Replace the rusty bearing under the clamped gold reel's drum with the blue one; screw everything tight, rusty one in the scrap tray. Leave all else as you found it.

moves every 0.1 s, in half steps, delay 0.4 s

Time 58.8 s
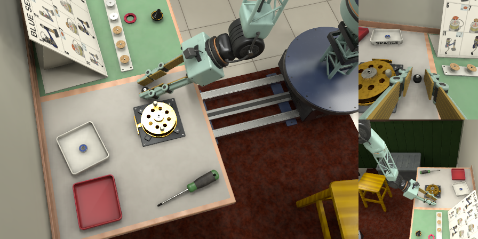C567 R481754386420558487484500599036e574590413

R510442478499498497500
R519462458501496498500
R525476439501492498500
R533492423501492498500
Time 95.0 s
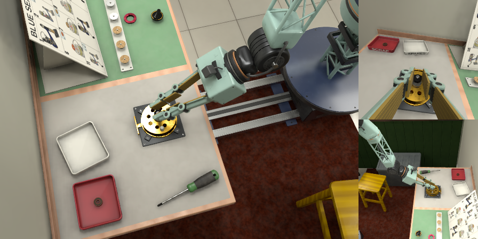C567 R492740360422558478473500596023e589579403

hold
R500504500501500498500
hold
hold
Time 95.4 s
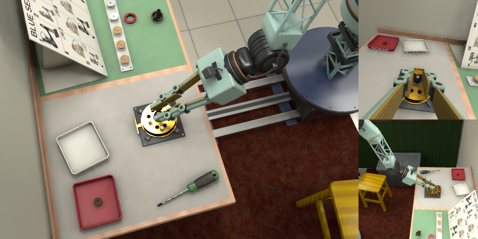C567 R493741360422558478473500596023e589580403

R500500500500500500513
hold
hold
hold
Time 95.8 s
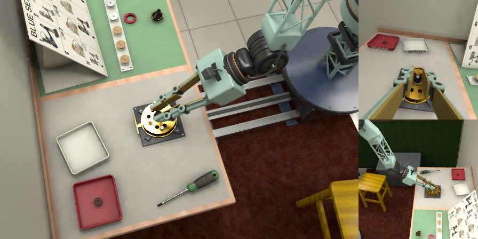C567 R493742360422559478473500596023e588581403

hold
hold
hold
R502492501
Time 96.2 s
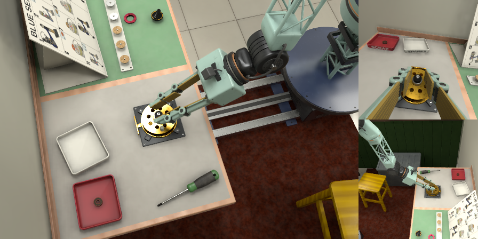C567 R493742360422559478473500596036e588581403

R502482501
R503468497
R508460488499498502510
R526462467499496504500
R544474447500492506500
R558488429499490508500
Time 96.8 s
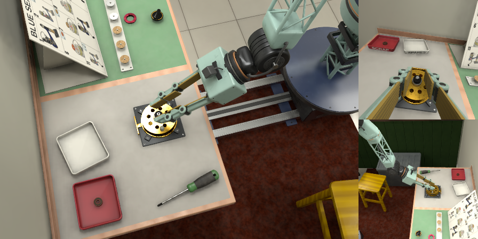C567 R493740360422559478473500596036e589579403

R567496422497488508500
R571504417497488509500
R569508418497488509500
R569516418497486509500
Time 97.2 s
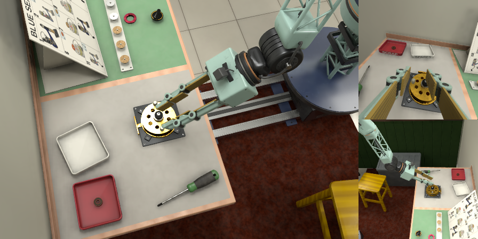C567 R499733352421556474469500595046e595574402

R568522420495486509500
R565528423495486509500
R558530431495488509500
R542526451495490507500
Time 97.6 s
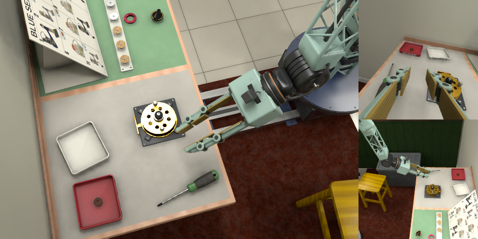C567 R514734335421551467461499592046e603577390

R526518469
R511508487497496501500
hold
hold
